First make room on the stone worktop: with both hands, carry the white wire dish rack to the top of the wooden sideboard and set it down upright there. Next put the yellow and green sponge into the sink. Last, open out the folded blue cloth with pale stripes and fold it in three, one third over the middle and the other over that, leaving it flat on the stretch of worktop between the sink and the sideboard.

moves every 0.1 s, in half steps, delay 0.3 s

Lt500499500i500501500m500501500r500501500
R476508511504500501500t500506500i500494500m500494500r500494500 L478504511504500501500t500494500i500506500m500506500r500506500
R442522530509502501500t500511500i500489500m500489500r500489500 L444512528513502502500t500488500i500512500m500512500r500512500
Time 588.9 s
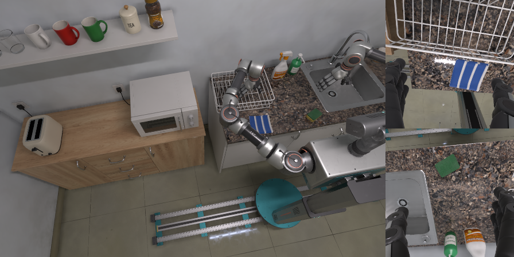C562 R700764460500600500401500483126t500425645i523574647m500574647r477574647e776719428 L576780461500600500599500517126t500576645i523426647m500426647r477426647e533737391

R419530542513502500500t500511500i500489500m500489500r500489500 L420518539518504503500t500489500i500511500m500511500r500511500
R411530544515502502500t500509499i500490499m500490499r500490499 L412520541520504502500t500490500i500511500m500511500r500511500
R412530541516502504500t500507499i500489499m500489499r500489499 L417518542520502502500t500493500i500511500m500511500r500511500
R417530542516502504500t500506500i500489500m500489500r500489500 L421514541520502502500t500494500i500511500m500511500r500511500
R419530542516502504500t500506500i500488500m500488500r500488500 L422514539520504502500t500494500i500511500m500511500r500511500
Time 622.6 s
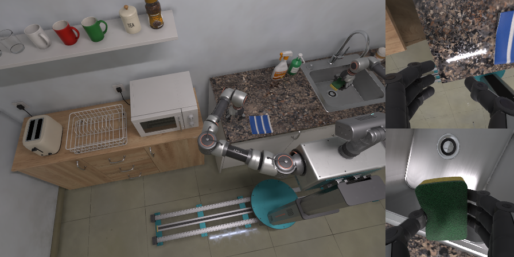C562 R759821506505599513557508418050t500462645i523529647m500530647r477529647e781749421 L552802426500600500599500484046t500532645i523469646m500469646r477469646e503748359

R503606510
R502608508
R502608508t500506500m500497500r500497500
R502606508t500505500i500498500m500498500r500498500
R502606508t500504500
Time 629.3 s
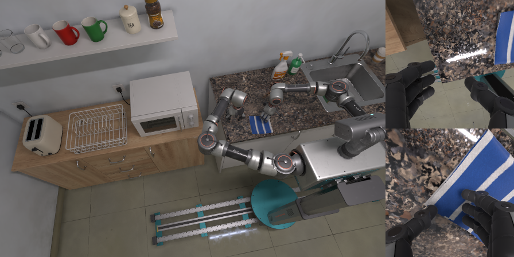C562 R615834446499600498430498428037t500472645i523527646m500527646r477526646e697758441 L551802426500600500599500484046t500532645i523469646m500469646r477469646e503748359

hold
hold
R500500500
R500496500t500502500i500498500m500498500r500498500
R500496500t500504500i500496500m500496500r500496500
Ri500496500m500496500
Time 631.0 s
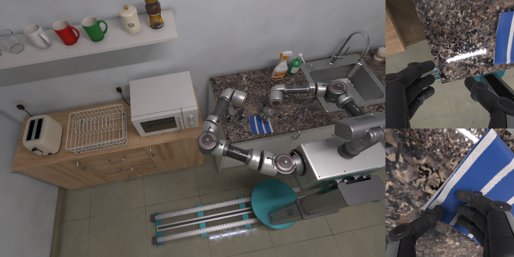C562 R616835446498600498430498428018t500483643i523518646m500518646r477518646e697758441 L552802426500600500599500484046t500532645i523469646m500469646r477469646e503748359

Rr500501500
hold
hold
R500498500499500502500
R500494500t500497500i500503500m500503500r500503500
Rt500493500i500507500m500507500r500507500
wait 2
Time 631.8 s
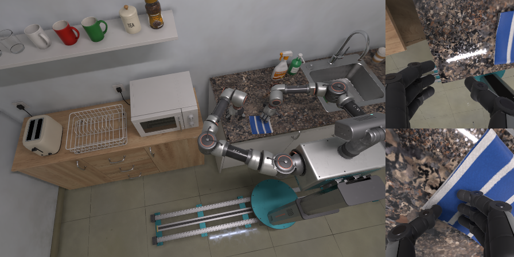C562 R615834446497600498430496428024t500478645i523520646m500520647r477520647e698758441 L552802427500600500599500484046t500532645i523469646m500469646r477469646e503748359

hold
Rr500501500
hold
R500504500
R500508500t500502500i500498500m500497500r500497500
Rt500504500i500495500m500495500r500495500
Rt500504500m500495500r500495500
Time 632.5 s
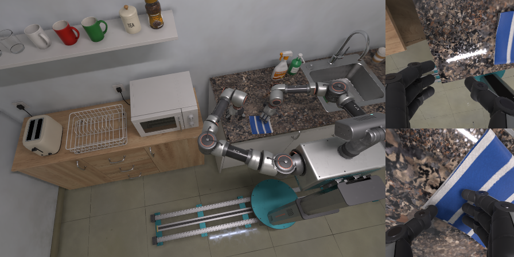C562 R616834446497600498430497428037t500472645i523527646m500527647r477527647e698758441 L552802426500600500599500484046t500532645i523469646m500469646r477469646e503748359

Rt500504500i500495500m500495500r500495500
Rt500501500i500499500m500499500r500499500
Rt500505499i500498499m500497499r500497499
Rt500501500i500499500m500499500r500499500
Rt500503500m500498500r500498500
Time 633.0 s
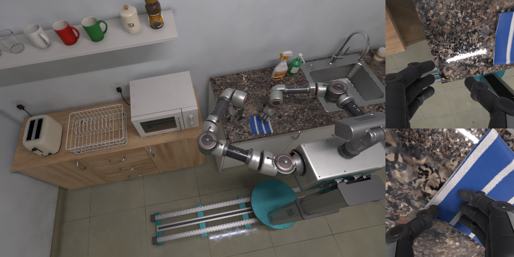C562 R616835446497600498430497428025t500477644i523521646m500520646r477520646e698759441 L552802426500600500599500484046t500532645i523469646m500469646r477469646e503748359

Rt500507498i500496499m500496499r500496499
Rt500501500i500499500m500501500r500501500
Rm500501500r500501500
hold
Rt500498501
Rt500501501i500498501m500498501r500498501
Rt500503500i500496500m500496500r500496500
Rt500504500m500495500r500495500
Rt500504500i500495500m500494500r500495500
Rt500504500i500495500m500495500r500495500
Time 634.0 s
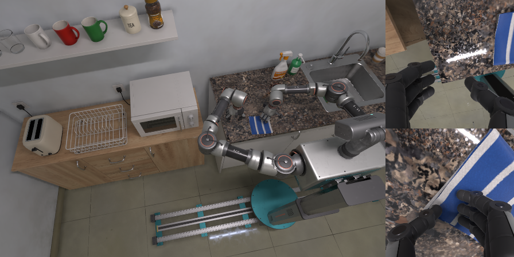C562 R616835446497600498430497428022t500479645i523519647m500519647r477519647e698759441 L552802426500600500599500484046t500532645i523469646m500469646r477469646e503748359

Rt500504500m500495500r500495500
Rt500504500i500495500m500495500r500495500
Rt500504500i500495500m500495500r500495500
Rt500504500i500495500m500495500r500495500
Rt500504500i500495500m500494500r500495500
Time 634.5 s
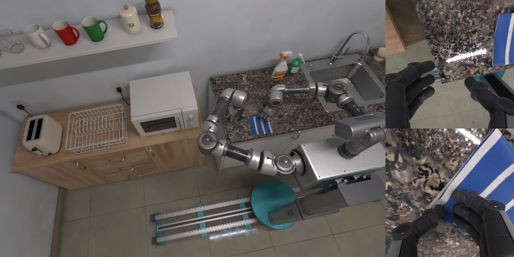C562 R616835446497600498430497428008t500485645i523511647m500510647r477511647e698759441 L552802426500600500599500484046t500532645i523469646m500469646r477469646e503748359

Rt500504500i500495500m500494500r500495500
Rt500504500i500495500m500494500r500495500
Rt500505500i500495500r500495500
Rt500506500i500496500
Rt500502499i500499499m500495498r500499499
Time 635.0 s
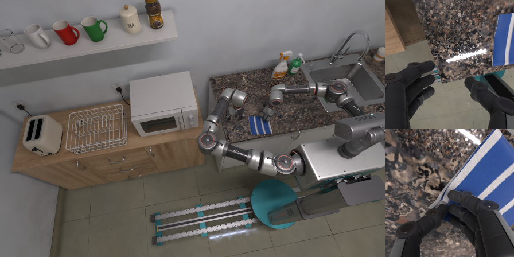C562 R616835446497600498430497428000t500489645i523505647m500505648r477505647e698759441 L552802426500600500599500484046t500532645i523469646m500469646r477469646e503748359

Rt500506498i500497499m500493497r500497499
Rt500508496i500496498m500492496r500496498
hold
Ri500498499
hold
hold
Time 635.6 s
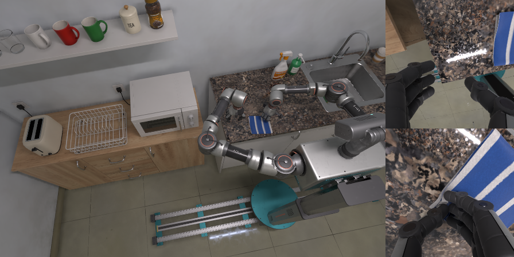C562 R616835446497600498430497428000t500492645i523499646m500504648r477499646e698759441 L552802426500600500599500484046t500532645i523469646m500469646r477469646e503748359

hold
R500492500
R500484500
R500488500
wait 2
R498504499t500508497i500498500m500491497r500499500
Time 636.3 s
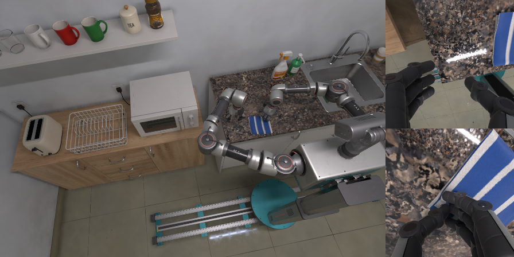C562 R615833446497600498430496428000t500492645i523498645m500505648r477498645e698757441 L552802427500600500599500484046t500532645i523469646m500469646r477469646e503748359

R494506495t500510495i500497499m500489495r500497499
Rt500503497i500504500m500497497r500505500
Rt500490500i500513501m500512500r500514501
Rt500484501i500527502m500516500r500526502
Rt500481501m500512498
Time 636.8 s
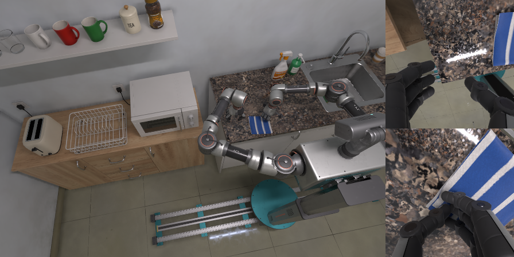C562 R615834445497600498430497428000t500493644i523497645m500506648r477497645e697758441 L551802426500600500599500484046t500532645i523469646m500469646r477469646e503748359

Ri500516501m500511499r500516501
Rt500492500m500507499r500508500
hold
hold
hold
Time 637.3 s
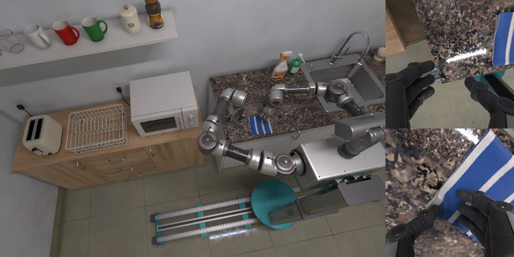C562 R615834445497600498430497428030t500475645i523524647m500523647r477523647e697758441 L552802426500600500599500484046t500532645i523469646m500469646r477469646e503748359

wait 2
R500506500
R500512500t500503500i500496500m500497500r500498500
Rt500505500i500494500m500494500r500495500
hold
Rt500505500i500494500m500494500r500495500
Rt500505500i500494500m500494500r500495500
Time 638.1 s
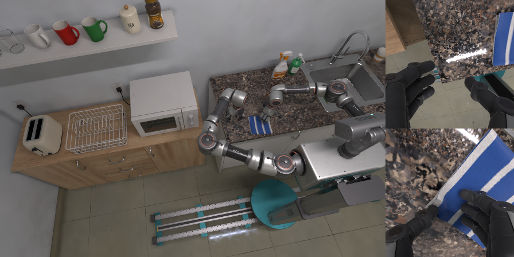C562 R615835445497600498430497428032t500474645i523523647m500524647r477524646e697759441 L552802426500600500599500484046t500532645i523469646m500469646r477469646e503748359

Rt500505500i500494500m500494500r500495500
Rt500505500i500494500m500494500r500495500
Rt500505500i500494500m500494500r500495500
Rt500505500i500494499m500494499r500495500
Rt500505500i500494499m500494499r500495500
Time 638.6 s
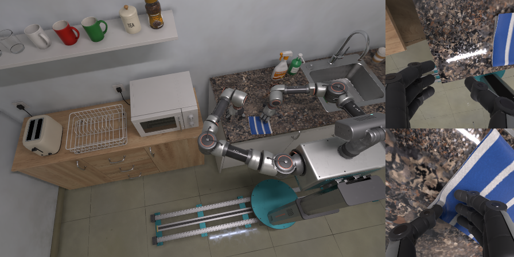C562 R615835445497600498430497428016t500481645i523514647m500515647r477516646e697759441 L552802426500600500599500484046t500532645i523469646m500469646r477469646e503748359

Rt500505500i500494500m500495500r500495500
Rt500505500i500495500m500496500r500495500
Rt500505500i500495500m500495500r500495500
Rt500505500i500495500m500495500r500495500
Rt500506500m500494500r500495500
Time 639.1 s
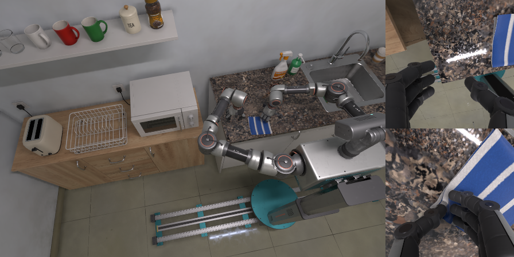C562 R615835445497600498430497428001t500488645i523506647m500507647r477509647e697759441 L552802426500600500599500484046t500532645i523469646m500469646r477469646e503748359

Rt500502499m500497499r500495500
Rt500505498i500498499m500495498r500499499
Rt500509496i500496498m500492497r500498499
Rt500510496r500498499
hold
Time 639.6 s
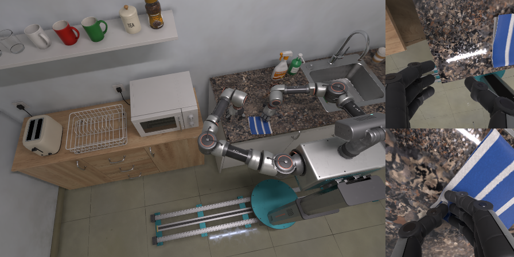C562 R615835445497600498430497428000t500488646i523501647m500506648r477502647e697759441 L552802426500600500599500484046t500532645i523469646m500469646r477469646e503748359

hold
hold
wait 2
R500472487 L512504505
R500444473 L528508508
R502438464 L540512513500504500500
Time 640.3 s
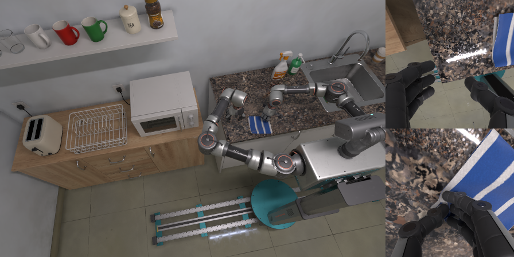C562 R615835445497600498430497428000t500490646i523498646m500507649r477501646e697759441 L552802426500600500599500484046t500532645i523469646m500469646r477469646e503748359

R501440456 L551516518500508500500
R501442441 L571524526501516502500
R502448426 L587528532501524502500e540506576
R503456422 L596530533501528502500e550504583
R503464422 L598532533501528502500e556514581
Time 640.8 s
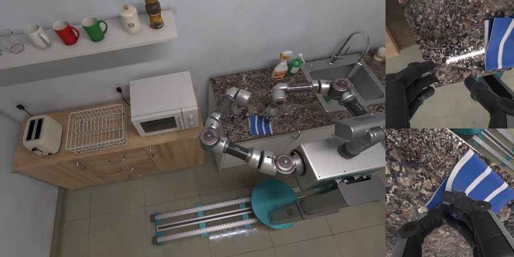C562 R615821436497600498430497428000t500490646i523498645m500507649r477501646e698749442 L562806430500600500598501479046t500532645i523469646m500469646r477469646e508750370

R505482419499496498500 L598532533501526502500e562516579
R506502419501492498500 L596530533502526499500
R509518420501492498500 L594530534502528499500
R510526424501492498500 L594530534502526499500
R510524443501492498500 L589528531500522500500
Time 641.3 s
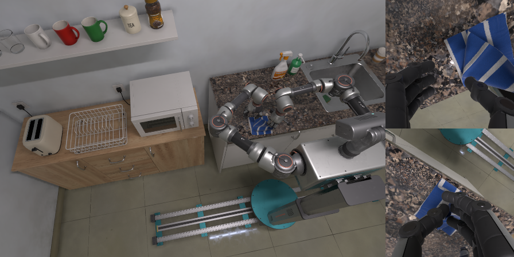C562 R616812413498600499432498427000t500490646i523498645m500507649r477501646e694743441 L589814439497600501589503455046t500532645i523469646m500469646r477469646e525753392

R506514465 L582526529500518500500
R502506485499498498500 L577524527502514499500
R499502496 L570522523501510498500
L540512515
L512504505502502499500
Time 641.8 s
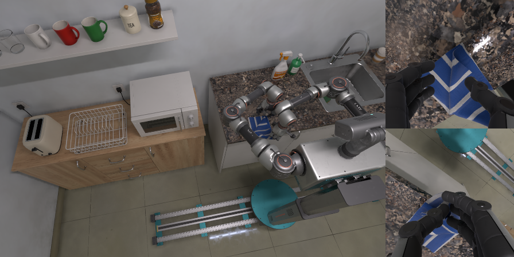C562 R618817398500600500436500423000t500490646i523498645m500507649r477500646e688745439 L614822448497600501577503437046t500532645i523469646m500469646r477469646e545758407

hold
hold
hold
hold
L498500501
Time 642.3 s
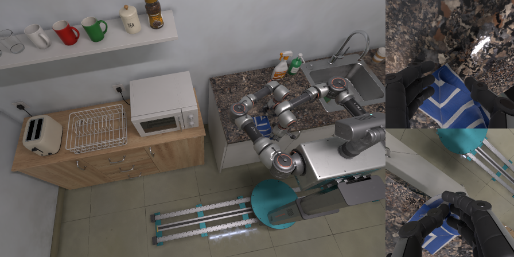C562 R618817398500600500436500423000t500490646i523498645m500507649r477500646e688745439 L621825450498600502575503434046t500532645i523469646m500469646r477469646e550759409

L496500501
hold
hold
hold
L485518484
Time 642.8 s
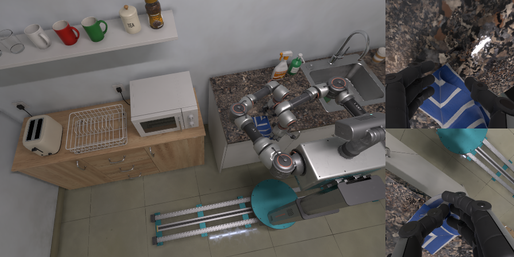C562 R618817398500600500436500423000t500490646i523498645m500507649r477500646e688745439 L621825450498600502575503434046t500532645i523469646m500469646r477469646e549759409

L467536468
L473536475
L488528489
L497526497
L502522499
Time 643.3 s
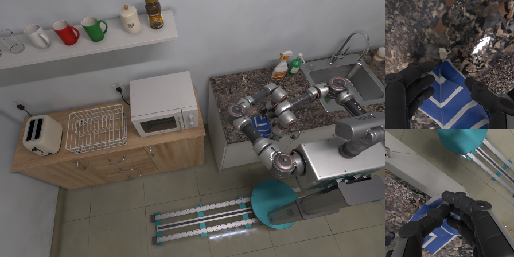C562 R618817398500600500436500423000t500490646i523498645m500507649r477500646e688745439 L616830446498600502575503434046t500532645i523469646m500469646r477469646e544762406

L502514499
hold
hold
Lt500498500i500502500m500502500r500502500
Lt500495500i500505500m500504500r500504500
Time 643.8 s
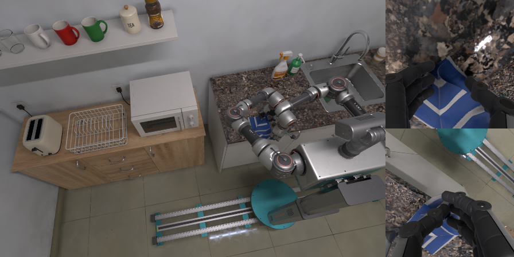C562 R618817398500600500436500423000t500490646i523498645m500507649r477500646e688745439 L616835446498600502575503434046t500532645i523469646m500469646r477469646e544764406

Lr500504500
Lt500495500i500505500m500504500r500504500
Lt500495500i500505500m500504500r500504500
Lt500495500i500505500m500504500r500504500
Lt500496500i500504500m500504500r500504500
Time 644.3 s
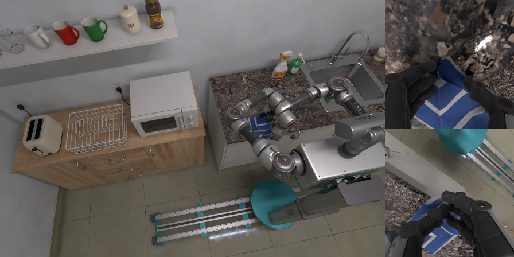C562 R618817398500600500436500423000t500490646i523498645m500507649r477500646e688745439 L616835446498600502575503434039t500529645i523473646m500473646r477472646e544764406

Lt500496500i500504500m500504500r500504500
Lt500496500i500504500m500504500r500504500
Lt500496500i500504500m500504500r500504500
Lt500496500i500504500m500504500r500504500
Lt500496500i500504500m500504500r500504500
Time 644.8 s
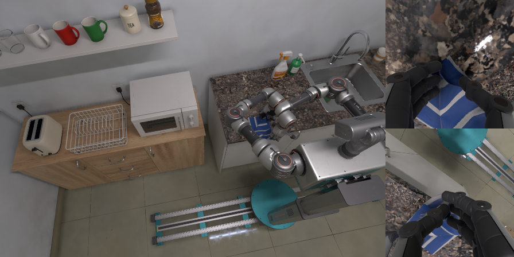C562 R618817398500600500436500423000t500490646i523498645m500507649r477500646e688745439 L616835446498600502575503434026t500522645i523480646m500479646r477479646e544764406

Lt500496500i500504500m500504500r500504500
Lt500496500i500504500m500504500r500504500
Lt500496500i500505500m500504500r500504500
Lt500496500i500505500m500504500r500504500
Lt500496500i500505500m500504500r500504500
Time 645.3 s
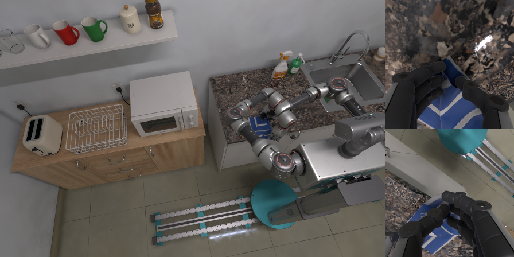C562 R618817398500600500436500423000t500490646i523498645m500507649r477500646e688745439 L616835445498600502575503434013t500516645i523486646m500485646r477485646e544764406

Lt500496500i500505500m500504500r500504500
Lt500496500i500505500m500504500r500504500
Lt500496500i500505500m500504500r500504500
Lt500496500i500505500m500504500r500504500
Lt500496500i500505500m500504500r500504500
